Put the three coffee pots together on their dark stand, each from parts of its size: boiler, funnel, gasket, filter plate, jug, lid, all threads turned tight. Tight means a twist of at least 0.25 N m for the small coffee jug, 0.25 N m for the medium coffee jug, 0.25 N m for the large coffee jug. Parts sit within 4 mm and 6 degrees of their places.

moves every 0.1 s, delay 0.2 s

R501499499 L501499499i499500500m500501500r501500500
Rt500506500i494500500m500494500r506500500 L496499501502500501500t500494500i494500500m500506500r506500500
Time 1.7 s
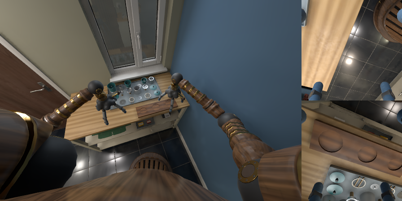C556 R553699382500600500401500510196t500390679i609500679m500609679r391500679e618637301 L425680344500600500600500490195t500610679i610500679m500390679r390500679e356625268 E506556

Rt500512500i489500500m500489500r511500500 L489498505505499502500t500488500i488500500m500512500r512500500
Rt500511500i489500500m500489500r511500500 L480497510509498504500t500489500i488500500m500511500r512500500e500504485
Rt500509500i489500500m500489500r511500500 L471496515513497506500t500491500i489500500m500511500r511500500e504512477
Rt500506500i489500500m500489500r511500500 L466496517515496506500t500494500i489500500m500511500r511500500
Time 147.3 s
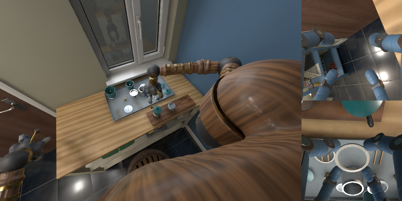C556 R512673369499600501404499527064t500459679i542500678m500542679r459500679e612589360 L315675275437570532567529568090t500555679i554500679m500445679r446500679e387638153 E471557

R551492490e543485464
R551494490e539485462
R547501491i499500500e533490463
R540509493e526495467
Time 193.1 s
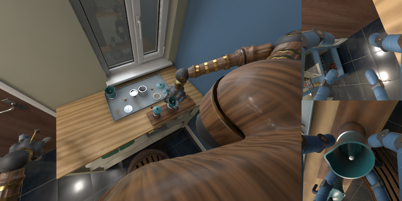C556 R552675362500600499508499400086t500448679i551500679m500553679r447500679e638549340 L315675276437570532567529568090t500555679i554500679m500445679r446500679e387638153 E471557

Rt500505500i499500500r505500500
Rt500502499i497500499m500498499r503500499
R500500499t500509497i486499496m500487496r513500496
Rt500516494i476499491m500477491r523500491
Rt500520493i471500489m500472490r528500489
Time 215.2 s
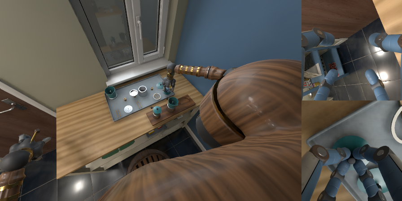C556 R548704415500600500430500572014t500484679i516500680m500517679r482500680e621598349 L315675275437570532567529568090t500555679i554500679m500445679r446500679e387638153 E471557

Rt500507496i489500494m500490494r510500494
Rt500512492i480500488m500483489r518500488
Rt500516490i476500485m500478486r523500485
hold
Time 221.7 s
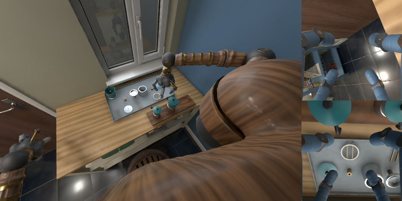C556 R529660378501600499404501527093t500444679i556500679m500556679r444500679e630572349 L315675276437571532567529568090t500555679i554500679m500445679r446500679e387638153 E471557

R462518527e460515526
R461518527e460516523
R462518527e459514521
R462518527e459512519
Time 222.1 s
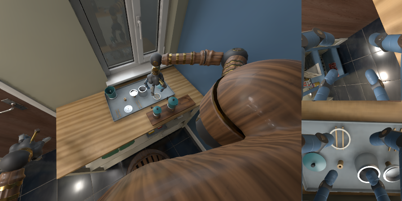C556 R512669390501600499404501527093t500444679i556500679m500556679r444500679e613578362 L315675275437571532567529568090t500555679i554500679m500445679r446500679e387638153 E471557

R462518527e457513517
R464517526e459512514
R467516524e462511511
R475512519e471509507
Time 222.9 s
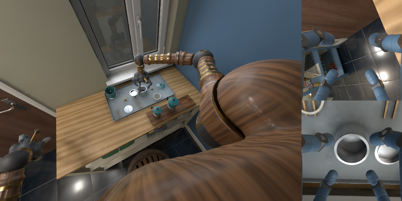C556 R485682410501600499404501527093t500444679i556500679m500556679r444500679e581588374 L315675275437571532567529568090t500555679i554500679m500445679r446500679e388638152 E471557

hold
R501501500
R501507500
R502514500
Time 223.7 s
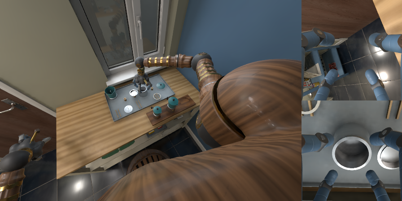C556 R485690410500600500404500527093t500444679i556500679m500556679r444500679e579592373 L315675275437571532567529568090t500555679i554500679m500445679r446500679e388638153 E471557

R501508499e495502501
hold
hold
hold
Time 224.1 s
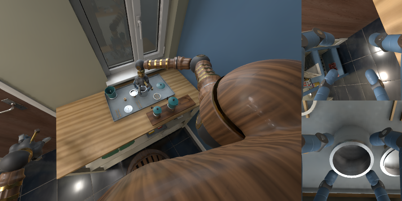C556 R485693410500600500404500527093t500444679i556500679m500556679r444500679e578593373 L315675275437571532567529568090t500555679i554500679m500445679r446500679e388638153 E471557

hold
hold
hold
R502499499
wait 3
Rt500505500i495500500m500496500r505500500
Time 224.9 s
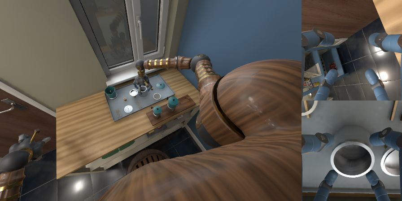C556 R486693410500600500404500527093t500444679i556500679m500556679r444500679e579593373 L315675275437571532567529568090t500555679i554500679m500445679r446500679e388638153 E471557

hold
Ri495500500m500496500r505500500
Rt500504500i495500500m500496500r505500500
Rt500504500i495500500m500496500r505500500
Rt500504500i495500500m500496500r505500500
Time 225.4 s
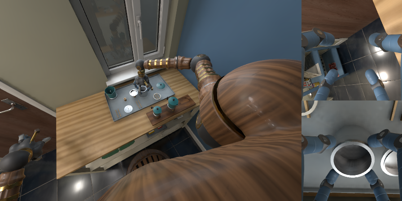C556 R486693410500600500404500527084t500449679i551500679m500552678r449500679e579593373 L315675275437571532567529568090t500555679i554500679m500445679r446500679e388638153 E471557

Rt500504500i499500500m500501500r501500500
R501500500t500502500i496500499m500497500r504500499
Rt500507498i487500496m500488497r513500496
Rt500513495i478500492m500479493r521500492
Rt500515494i476500491m500477492r523500491
Rr522501492
hold
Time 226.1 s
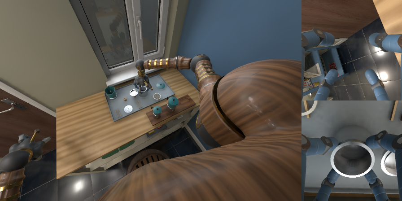C556 R486693410500600500404500527075t500454678i548500679m500549678r454500678e579593373 L315675275437571532567529568090t500555679i554500679m500445679r446500679e388638153 E471557

Ri477501492
hold
R501493499
R501482499
R501468499
R501455499e504476505
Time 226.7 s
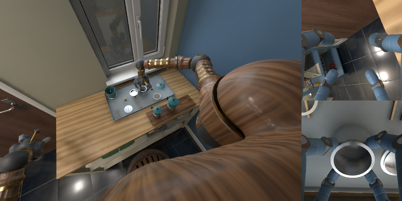C556 R486692410500600500404500527075t500454678i548500678m500549678r454500678e579593373 L315675275437571532567529568090t500555679i554500679m500445679r446500679e388638152 E471557

R505452498e507474504
R511458496e512478501
R522468494e520484497
R533479491e529490492
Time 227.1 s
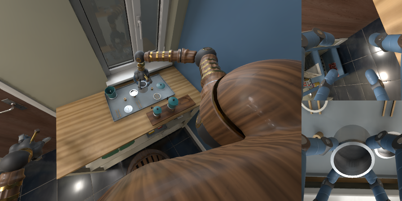C556 R488672410500600501404500527075t500454678i548500678m500549678r454500678e585582374 L315675275437571532567529568090t500555679i554500679m500445679r446500679e388638152 E471557

R542488489e537493487
R548495487e541495483
R551499486e543498479
R551500485e542497477
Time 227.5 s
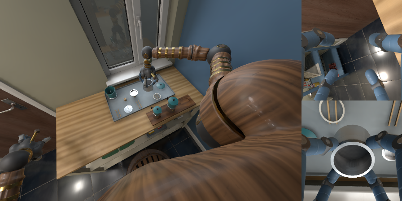C556 R505666405500600501404499527075t500454678i548500678m500549678r454500678e602578368 L315675275437570532567529568090t500555679i554500679m500445679r446500679e388638152 E471557

R551500485e540497475
R551500485e539496473
R551500486e538495471
R551500486e535495470
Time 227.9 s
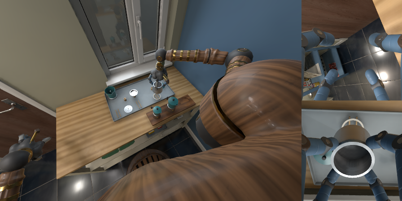C556 R524667400499600501404499527075t500454678i548500678m500549678r454500678e616577359 L315675275437570532567529568090t500555679i554500679m500445679r446500679e387638153 E471557

R551499485e535493467
R551499485
R551499485
R550499485r522502493
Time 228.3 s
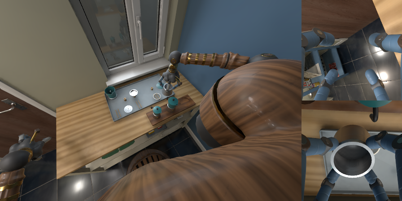C556 R547667393499600501404499527075t500454678i548500678m500549678r454500678e634575344 L315675275437570532567529568090t500555679i554500679m500445679r446500679e387638153 E471557

R550499485
R550500486e524491462
R548503486e520490465
R545508486
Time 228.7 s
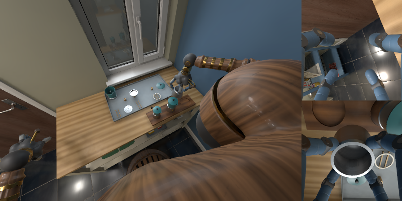C556 R572668387499600500404499527075t500455678i548500678m500549678r453500679e650572322 L315675276437570532567529568090t500555679i554500679m500445679r446500679e387638153 E471557

R537514489
R526520492
R516524495
R510527496
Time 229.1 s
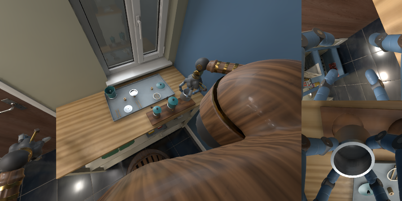C556 R588674383499600500404499527075t500455678i548500678m500549678r454500679e656572309 L315674276437570532567529568090t500555679i554500679m500445679r446500679e386638154 E471557

R504525497
R501521498
R500514498
hold
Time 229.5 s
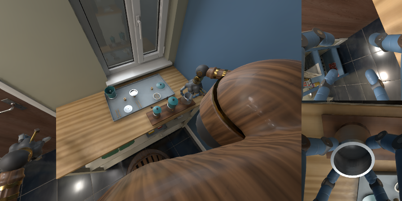C556 R591686381500600500404500527075t500455678i548500678m500549678r454500679e656579308 L315674276437570532567529568090t500555679i554500679m500445679r446500679e386638153 E471557

hold
hold
hold
hold
hold
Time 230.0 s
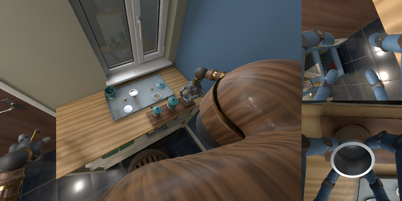C556 R591687381500600500404500527075t500455678i548500678m500549678r454500679e656580308 L315674276437570532567529568090t500555679i554500679m500445679r446500679e386638153 E471557

R499498499
hold
R499498499
Rm501478492r522503492e499496503
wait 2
R498498499496500498500
R497497500493500496500
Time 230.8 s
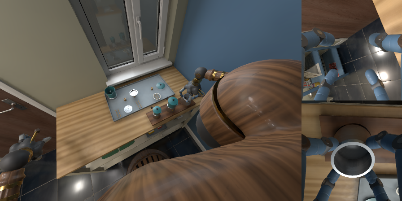C556 R591688382500600500404500527075t500455678i548500678m501549678r454500679e655580308 L315675276437570532567529568090t500555679i554500679m500445679r446500679e387638153 E471557

R497499502492500495500
R498500503493500496500
R498500503496500498500
R498500503
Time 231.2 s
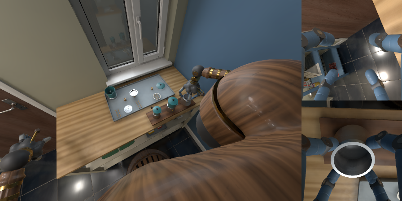C556 R590688382505599490404508527075t500455678i548500678m501549678r454500679e651579318 L315675276437570532567529568090t500555679i554500679m500445679r446500679e387638153 E471557

R498499502
R498499502502500500500
R499501500503500501500
R501502497504500502500
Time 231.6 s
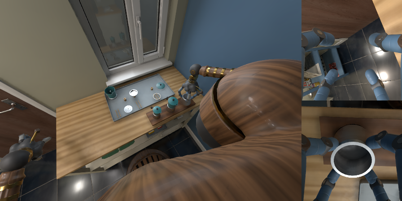C556 R590689383506599488404509527075t500455678i548500678m501549678r454500679e650579320 L315675276437570532567529568090t500555679i554500679m500445679r446500679e387638153 E471557

R502503495506500503500i477502492m499477492r521502492
R502503493507500504500
R502502493506500504500
R502501494504500503500
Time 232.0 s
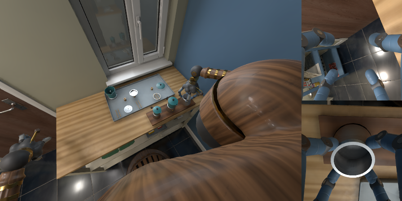C556 R590691383503600495404504527075t500455678i548500678m501549678r454500678e653582313 L315675276437570532567529568090t500555679i554500679m500445679r446500679e387638153 E471557

R502500496502500501500
hold
hold
hold
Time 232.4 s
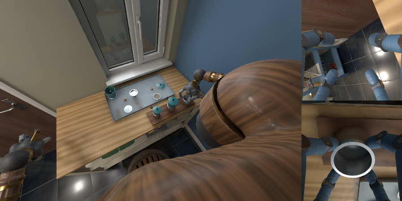C556 R591692382500600500404500527075t500455678i548500678m500549678r454500678e655583309 L315675276437570532567529568090t500555679i554500679m500445679r446500679e387638154 E471557

hold
R501499498
hold
hold
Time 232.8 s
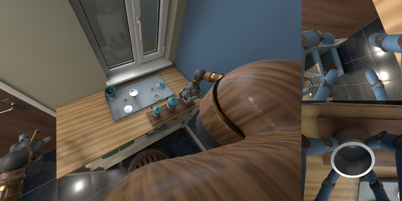C556 R591692381500600500404500527075t500455678i548500678m500549678r454500678e655583309 L315675276437570532567529568090t500555679i554500679m500445679r446500679e387638153 E471557

hold
R500499499t500507498i488501497m500488497r511501497
Rt500501500i499500500m500499500r501500500
Rt500499500i501500500m500501500r499500500
Rt500498500i501500500m500501500r499500500
Rt500498500i502500500m500502500r498500500
Rt500498500i502500500m500502500r498500500
Rt500493500i507500500m500507500r492500500
Rt500493500m500505500
Rt500494500m500503500
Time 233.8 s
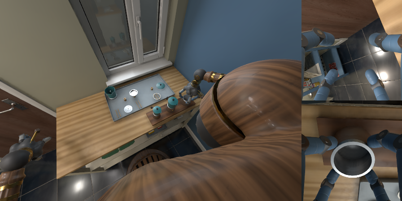C556 R591692381500600500404500527081t500451678i551500679m500552679r450500679e655583309 L315675276437570532567529568090t500555679i554500679m500445679r446500679e387638153 E471557

hold
hold
hold
R499488499t500502500i497500500m500497500r503500500
R498475499i495500499m500496499r504500499
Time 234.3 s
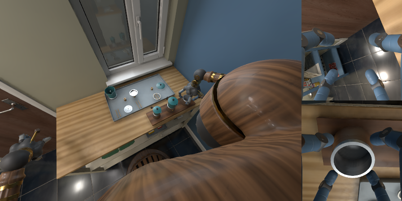C556 R591692381500600500404500527094t500444679i557500679m500557679r443500679e655583309 L315675276437570532567529568090t500555679i554500679m500445679r446500679e387638153 E471557

R494463500t500507498i488500497m500489497r512500497e502477504
R487457500t500501500i498500500m500498500r502500500e501475507
R476459502t500505499i493500499m500493499r507500499e496478516
R466467504t500498502i505500502m500504502r495500502
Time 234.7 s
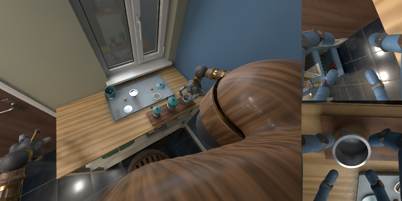C556 R590682381500600500404500527086t500447678i552500678m500552678r448500678e656577309 L315675276437570532567529568090t500555679i554500679m500445679r446500679e387638153 E471557

R457478506t500498501i504500501r496500501
R451488507
R448494507
R448497506e474506541
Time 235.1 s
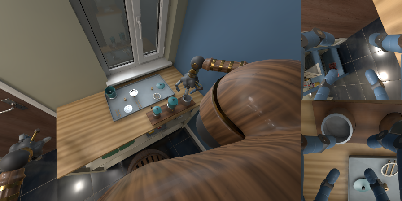C556 R573667384500600500404500527086t500447679i552500679m500552679r448500679e650571323 L315675276437570532567529568090t500555679i554500679m500445679r446500679e387638154 E471557

R448498506e471505541
R448498506
R448498506
R448499506
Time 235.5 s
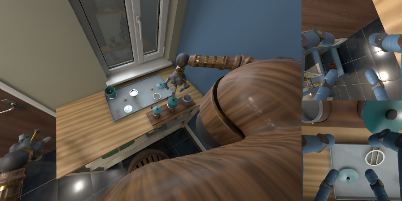C556 R553666387500600500404500527087t500446679i553500679m500553679r447500679e641573337 L315675276437570532567529568090t500555679i554500679m500445679r446500679e387638153 E471557

R448499506e462507535
R448498507e459505534
R448498507e457504532
R448498506
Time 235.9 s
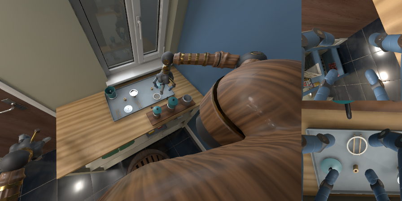C556 R527666390501600500404501527087t500446679i553500679m500553679r447500679e620577357 L315675276437571532567529568090t500555679i554500679m500445679r446500679e387638153 E471557

R448498506
R449498506
R449499506e454503521
R448499507e452502519
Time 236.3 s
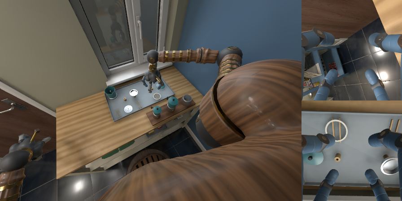C556 R506665393501600500404501527087t500446679i553500679m500553679r447500679e605578366 L315675275437571532567529568090t500555679i554500679m500445679r446500679e387638153 E471557

R448499507e449503517
R450502506e452505513
R456511506e455508509
R463520505
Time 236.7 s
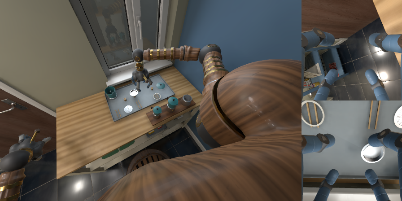C556 R480665397501600499404501527087t500446679i553500679m500553679r447500679e578580376 L315675275437571532567529568090t500555679i554500679m500445679r446500679e388638153 E471557

R474530503
R485536502
R494532501e490518497
R499523501e495511498
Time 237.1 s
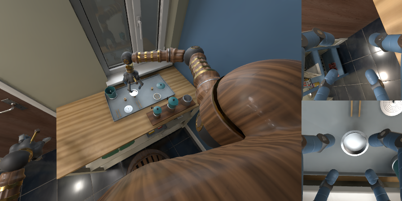C556 R465676399501600499404501527087t500446679i553500679m500553679r447500679e564588377 L316675275437571532567529568090t500555679i554500679m500445679r446500679e388638153 E471557

R502512500
hold
hold
hold
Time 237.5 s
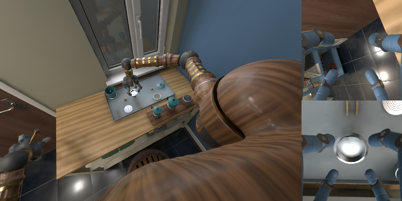C556 R463684399500600500404500527087t500446679i553500679m500553679r447500679e563590376 L315675275437571532567529568090t500555679i554500679m500445679r446500679e388638152 E471557

hold
hold
R502499500
hold
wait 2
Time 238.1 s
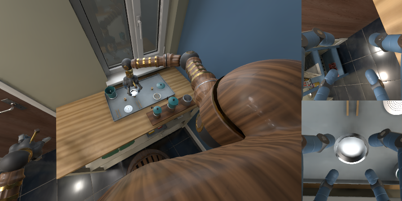C556 R464684400500600500404500527087t500446679i553500679m500553679r447500679e563590376 L315675275437571532567529568090t500555679i554500679m500445679r446500679e388638153 E471557

R501507500
R501516500
R501520500
R502520500
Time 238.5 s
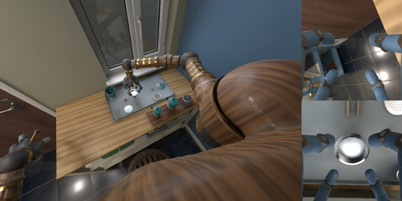C556 R464686400500600500404500527087t500446679i553500679m500553679r447500679e563591376 L315675275437571532567529568090t500555679i554500679m500445679r446500679e388638153 E471557

R502518500e495507498
R501514499
R501507499
hold
